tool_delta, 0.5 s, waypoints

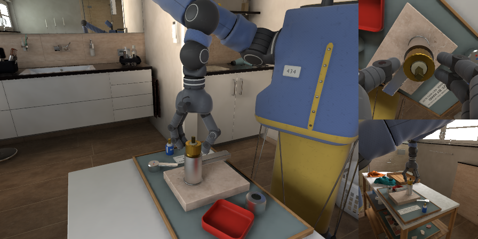R 41 319 625, 0 100 1, -85 0 52, 57, tips 0 -41 176, 15 39 178, -15 39 178. Camera 1231, 0 35 94, 100 1 0

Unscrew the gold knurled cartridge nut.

R503501499500500610501t500500500i500501500m500500500
